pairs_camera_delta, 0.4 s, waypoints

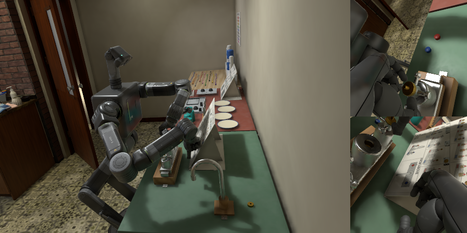R 75 192 1200, 11 92 37, 17 -38 91, 23, tips 16 21 107, 16 73 108, 6 44 74, -10 40 66, -21 39 60. L -25 127 1371, 11 92 37, 58 24 -78, 18, tips 17 -24 106, 17 -70 107, 6 -43 74, -10 -41 66, -22 -40 59. Base. Camera 747, -11 -92 -36

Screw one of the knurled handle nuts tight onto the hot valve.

R: position x=+0 y=+0 z=+0 rotation rx=-0.1 ry=+0.0 rz=+0.0 grip=+1 thumb thumb_x=+0 thumb_y=-1 thumb_z=+0 index index_x=+0 index_y=+0 index_z=+0 middle middle_x=+0 middle_y=+0 middle_z=+0 ring ring_x=+0 ring_y=+0 ring_z=+0 little little_x=+0 little_y=+0 little_z=+0 | L: position x=+2 y=+0 z=+0 rotation rx=-6.0 ry=-47.0 rz=-18.6 grip=+1 index index_x=+0 index_y=+0 index_z=+0 middle middle_x=-1 middle_y=+0 middle_z=+0 ring ring_x=+0 ring_y=+0 ring_z=+0 little little_x=+0 little_y=+0 little_z=-1 | base forward=+0 left=+0 turn_left=+0.0
